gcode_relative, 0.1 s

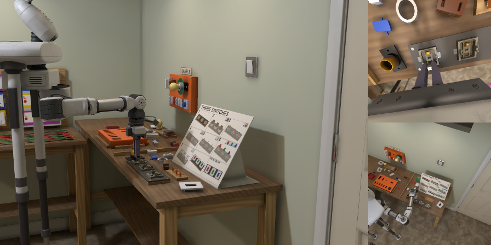R 617 -159 916, 0 0 -100, 33 -94 0, 11. Base. Camera 688 -1881 1348, 8 98 -17, 100 -8 1

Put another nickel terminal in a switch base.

G91 G1 X0.0 Y0.1 Z-7.0 A0.0 B0.0 C0.0 S8.2
